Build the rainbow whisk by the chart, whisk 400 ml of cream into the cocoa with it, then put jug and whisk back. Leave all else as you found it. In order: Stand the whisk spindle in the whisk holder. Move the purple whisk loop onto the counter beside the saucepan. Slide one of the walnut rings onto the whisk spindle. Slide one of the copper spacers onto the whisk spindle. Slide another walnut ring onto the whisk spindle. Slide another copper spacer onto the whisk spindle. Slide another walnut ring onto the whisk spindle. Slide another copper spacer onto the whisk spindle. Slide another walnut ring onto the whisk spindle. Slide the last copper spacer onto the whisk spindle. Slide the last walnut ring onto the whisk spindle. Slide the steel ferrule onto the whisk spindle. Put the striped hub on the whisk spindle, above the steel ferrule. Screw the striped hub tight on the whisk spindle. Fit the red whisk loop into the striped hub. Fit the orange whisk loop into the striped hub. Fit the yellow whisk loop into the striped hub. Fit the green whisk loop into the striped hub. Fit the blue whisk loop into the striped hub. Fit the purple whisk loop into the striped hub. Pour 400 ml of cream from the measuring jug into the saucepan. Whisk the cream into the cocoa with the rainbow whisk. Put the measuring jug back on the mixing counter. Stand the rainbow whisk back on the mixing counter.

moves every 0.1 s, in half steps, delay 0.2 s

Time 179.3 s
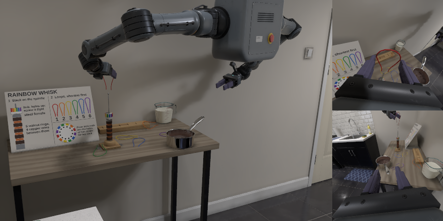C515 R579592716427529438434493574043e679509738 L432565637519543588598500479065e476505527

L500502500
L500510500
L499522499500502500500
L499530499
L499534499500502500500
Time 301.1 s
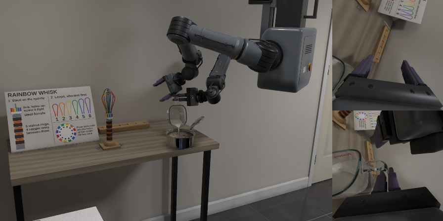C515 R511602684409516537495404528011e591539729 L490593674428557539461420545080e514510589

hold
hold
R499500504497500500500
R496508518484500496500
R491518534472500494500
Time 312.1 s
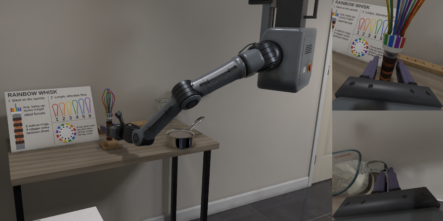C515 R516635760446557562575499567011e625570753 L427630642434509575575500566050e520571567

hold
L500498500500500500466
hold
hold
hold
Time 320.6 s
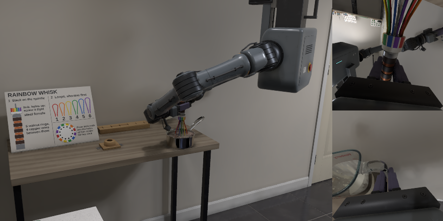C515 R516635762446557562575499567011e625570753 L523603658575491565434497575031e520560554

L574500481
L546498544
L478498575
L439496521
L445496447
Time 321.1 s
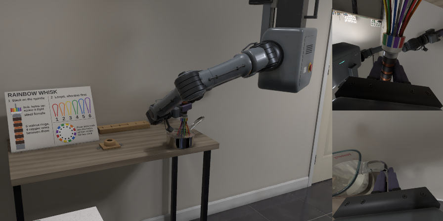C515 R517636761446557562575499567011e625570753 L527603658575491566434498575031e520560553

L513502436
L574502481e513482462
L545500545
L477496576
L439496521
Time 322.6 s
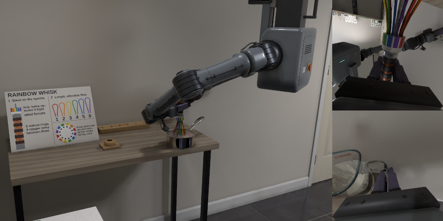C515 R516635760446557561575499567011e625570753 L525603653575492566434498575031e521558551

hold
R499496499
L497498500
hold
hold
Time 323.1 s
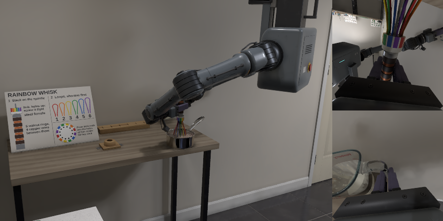C515 R517635760446557561575499567011e625570753 L525603653575492566434498575031e521558551

hold
hold
hold
hold
hold
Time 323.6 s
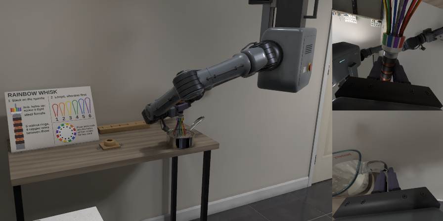C515 R517635760446557562575499567011e625570753 L524603653575492566434498575031e521558551

hold
hold
L484500493
L477500486
L516498482
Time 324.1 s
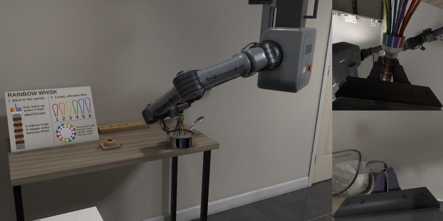C515 R517635760446557562575499567011e625570753 L523603653575492566434498575031e521558551

L558498490
L531500534
L474500568
L439496521
L445496450
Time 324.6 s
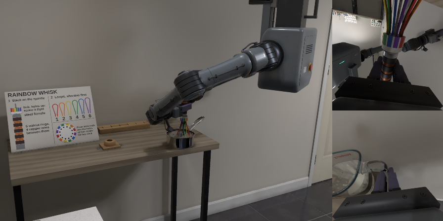C515 R517636760446557561575499567011e625570753 L526603657575491566434498575031e520559553

L512500438
L574502478
L545500543
L477498576
L440496522
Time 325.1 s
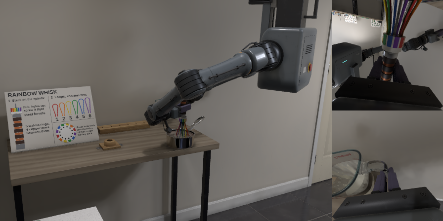C515 R517636760446557561575499567011e625570753 L529603653574492566433498575031e522558549

L445496447
L512502435
L575502479e513482462
L545500545e494502514
L477496576
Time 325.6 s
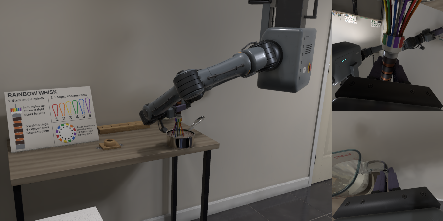C515 R516636759446557561575499567011e625570753 L528603649575492566434498575031e522556547

L441496520
L447498446
L512502438
L574500481
L545498545
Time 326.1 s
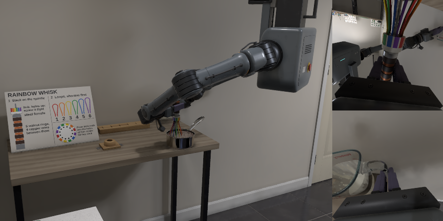C515 R516635760446557561575499567011e625570753 L522603649575492566434498575031e521557549

L480498576
L439496521
L445498447
L513502436
L575500479
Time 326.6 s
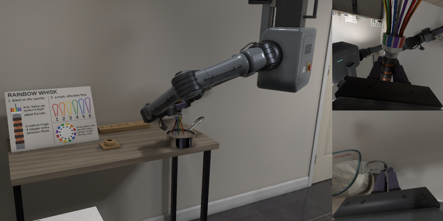C515 R516635761446557562575499566011e625570753 L520603653575492566434498575031e520558552

L545498545
L477498576
L439496521
L445496447
L513502436
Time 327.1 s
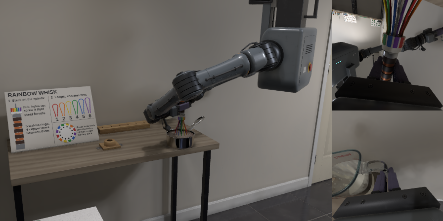C515 R516635761446557562575499567011e625570753 L523602658575491565434497575031e520559554

L575502479
L545500545
L478498578
L439494521
L445496447
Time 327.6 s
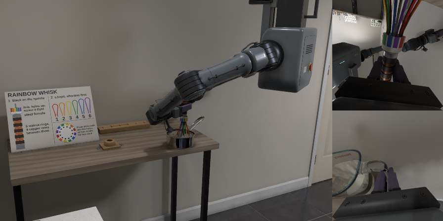C515 R517636760446557562575499567011e625570753 L526603658575491566434498575031e520559553

L513502436
L575502479e511482463
L546500544e494502514
L477496576
L439496521
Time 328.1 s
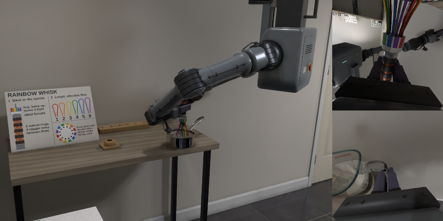C515 R517636760446557561575499567011e625570753 L529603653574492566433498575031e521557550

L445498447
L513502436
L575500479
L545498545
L478498578
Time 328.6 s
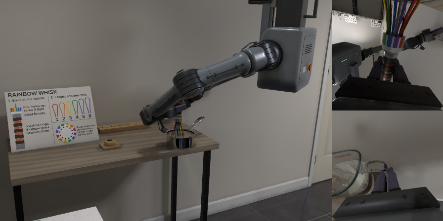C515 R516636759446557561575499567011e625570753 L528603649574492566433498575031e522556547

L439496521
L445498447
L513502436
L575500479
L546498544
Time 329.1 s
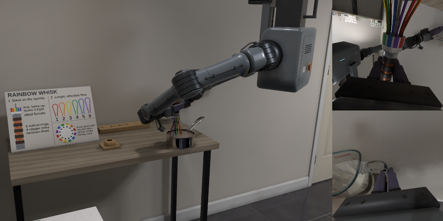C515 R516635760446557561575499567011e625570753 L522603649575492566434498575031e521557549

L478498575
L439496521
L445498447
L512502438
L574500475e512478460
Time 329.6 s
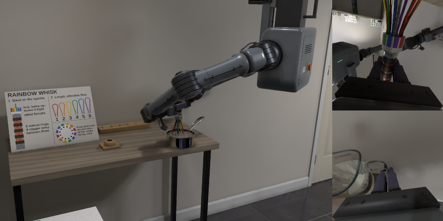C515 R516635761446557562575499566011e625570753 L520603653575492566434498575031e520558552

L544498516
L479496532
L466498522
L484498507
L500500500
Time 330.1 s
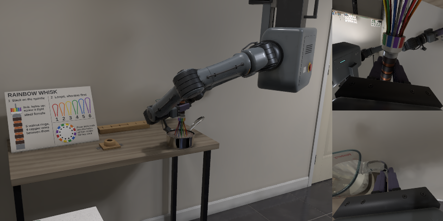C515 R516635761446557562575499567011e625570753 L525603653575492566434498575031e520557551

hold
hold
hold
hold
hold
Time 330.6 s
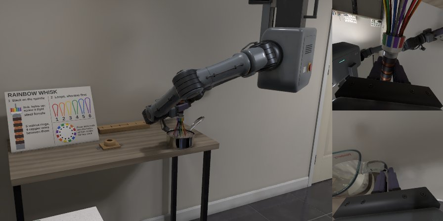C515 R516635760446557562575499567011e625570753 L525603653575492566434498575031e520557551

hold
hold
L482498493
L476498484
L518498482
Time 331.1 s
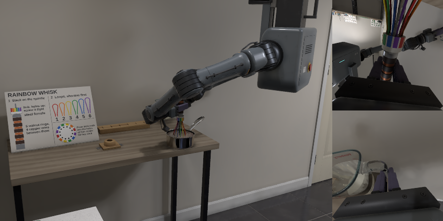C515 R517635760446557562575499567011e625570753 L523603653575492566434498575031e520557551

L558500490
L528500534
L474500568
L442498521
L445496450
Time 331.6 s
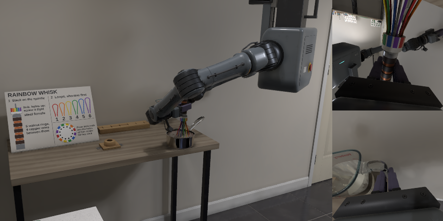C515 R517636760446557561575499567011e625570753 L526603657575491566434498575031e520558554

L512500438
L574500478
L544498544
L478498578
L440498522
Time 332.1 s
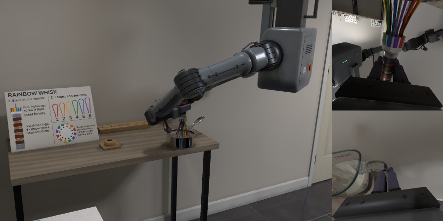C515 R517636760446557561575499567011e625570753 L529603653574492566433498575031e521557549

L447498446
L512500435
L574500478
L545500545
L478498578
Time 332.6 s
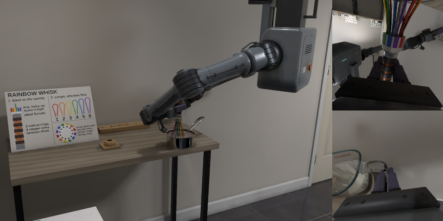C515 R516636759446557561575499567011e625570753 L527603649574492566433498575031e522556547

L439496521
L447498446
L513502436
L574500481e510480465
L545498545e493500516
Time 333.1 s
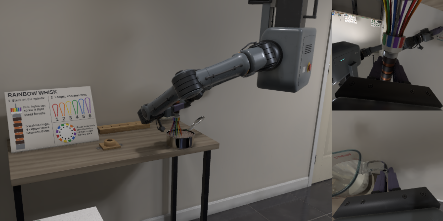C515 R516635760446557561575499567011e625570753 L522603649575492566434498575031e521557549

L478496575
L441498520
L445500447
L512500438
L574500481
